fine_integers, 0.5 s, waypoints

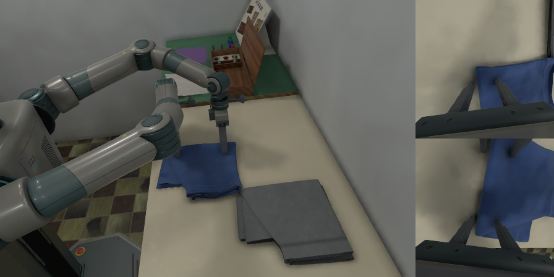R 508 199 27, -3 -17 -98, -13 -98 17, 60. L 693 168 27, -3 -17 -98, -13 -98 17, 60. Base. Camera 539 -703 810, 8 76 -64, 98 -19 -10
50846,19885,2691,29617,-1960,-217,6045,69305,16847,2667,29599,-1953,-242,6047,0,0,0

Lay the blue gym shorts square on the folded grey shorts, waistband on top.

50787,19889,1931,29618,-1957,-221,6045,69265,16852,2224,29598,-1953,-240,6047,2,0,-3
